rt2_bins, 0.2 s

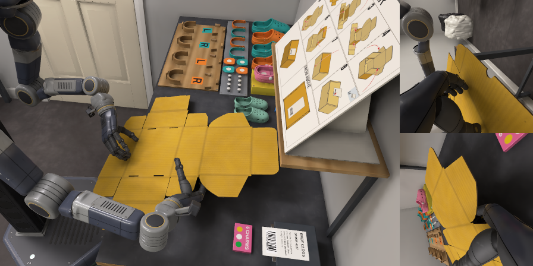R 617 -165 884, -2 99 11, 66 10 -74, 96, tips 15 -13 123, 21 108 123, 4 107 126, -13 107 122, -28 105 102. L 405 -24 813, 75 -22 -62, 26 97 -2, 70, tips 15 -5 124, 21 -89 126, 4 -89 125, -12 -90 122, -28 -91 109. Base. Camera 625 -697 1618, 2 68 -73, 100 0 2

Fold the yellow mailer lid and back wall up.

0 128 128 128 128 128 128 0 128 128 128 128 128 128 128 128 128 128 128 128 128 128 128 151 126 130 128 128 128 69 128 128 128 128 128 128 128 128 128 128 128 128 128 128 128 128 128 128
